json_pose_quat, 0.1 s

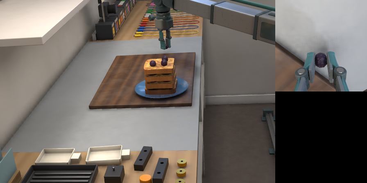R 698 -533 890, 0 0 -100, -68 -73 0, 19. Base. Camera 446 1508 1538, 18 -90 -39, -98 -15 -10
{"arm": {"position": [0.698, -0.533, 0.890], "rotation": [0.000, 0.930, -0.367, 0.001], "gripper": 0.019}, "base": [0.000, 0.000, 0.000]}

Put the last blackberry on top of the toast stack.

{"arm": {"position": [0.697, -0.491, 0.929]}}
